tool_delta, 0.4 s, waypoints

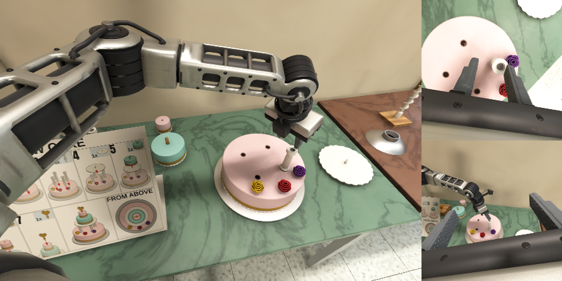R 360 22 32, -36 16 92, 89 -22 39, 110. L 203 363 357, 28 93 24, 65 0 -76, 41. Base. Head 18 46. Camera 578, 0 72 69, 100 0 0

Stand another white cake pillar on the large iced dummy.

R500500500 L453367472512500471500 B500500500 E500500
